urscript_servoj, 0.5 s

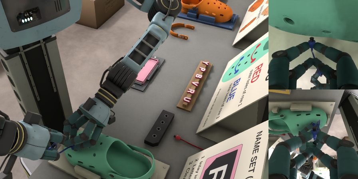R joints 98 58 -103 95 -52 77 8, 455 -184 194, -21 53 -82, -93 -37 0, 5, tips 19 -8 129, 19 13 131, -19 4 130, -19 -5 130. L joints 63 29 -90 100 -91 20 55, 432 -134 117, 11 -89 -45, 99 7 10, 5, tips 19 8 128, 19 -14 131, -19 -5 130, -19 4 130. Torso joints 702. Base. Camera 853 -295 718, -53 48 -69, 67 74 0
servoj([1.7081, 1.0194, -1.7891, 1.6583, -0.9062, 1.3371, 0.1436]) # right
rq_move(243) # right
set_thumb([0.019, -0.008, 0.129]) # right
set_index([0.019, 0.013, 0.131]) # right
set_middle([-0.019, 0.004, 0.130]) # right
set_ring([-0.019, -0.005, 0.130]) # right
servoj([1.0998, 0.4977, -1.5792, 1.7451, -1.5829, 0.3491, 0.9608]) # left
rq_move(243) # left
set_thumb([0.019, 0.008, 0.128]) # left
set_index([0.019, -0.014, 0.131]) # left
set_middle([-0.019, -0.005, 0.130]) # left
set_ring([-0.019, 0.004, 0.130]) # left
set_torso([0.702])
set_base([0.000, 0.000, 0.0000])

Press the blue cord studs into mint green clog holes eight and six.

servoj([1.7090, 1.0199, -1.7888, 1.6627, -0.9071, 1.3348, 0.1490]) # right
rq_move(255) # right
set_thumb([0.019, 0.021, 0.110]) # right
set_index([0.019, -0.031, 0.095]) # right
set_middle([-0.019, -0.035, 0.092]) # right
set_ring([-0.019, 0.035, 0.093]) # right
servoj([1.1006, 0.5038, -1.5809, 1.7528, -1.5903, 0.3475, 0.9681]) # left
rq_move(255) # left
set_thumb([0.019, -0.019, 0.110]) # left
set_index([0.019, 0.030, 0.095]) # left
set_middle([-0.019, 0.034, 0.094]) # left
set_ring([-0.019, -0.034, 0.093]) # left
